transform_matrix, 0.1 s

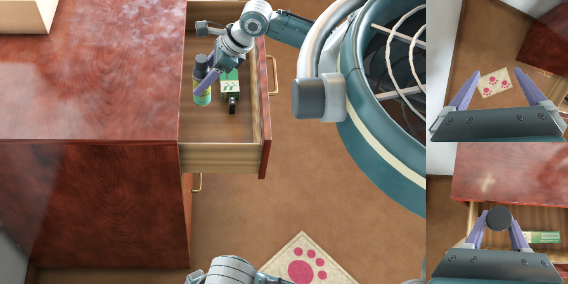R 361 -240 231, 52 -4 -86, -8 -100 0, 41. L 375 303 267, 18 -7 -98, 40 -91 14, 80. Camera 363 490 1044, -3 -57 -82, -100 4 0
right matrix: 0.853 -0.079 0.515 0.361 -0.068 -0.997 -0.041 -0.240 0.517 0.000 -0.856 0.231; gripper: 0.041
left matrix: 0.898 0.401 0.181 0.375 0.418 -0.906 -0.067 0.303 0.138 0.136 -0.981 0.267; gripper: 0.080

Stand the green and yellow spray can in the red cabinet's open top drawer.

right matrix: 0.853 -0.083 0.515 0.356 -0.071 -0.997 -0.043 -0.241 0.517 0.001 -0.856 0.180; gripper: 0.036
left matrix: 0.898 0.401 0.182 0.375 0.418 -0.906 -0.066 0.303 0.139 0.136 -0.981 0.267
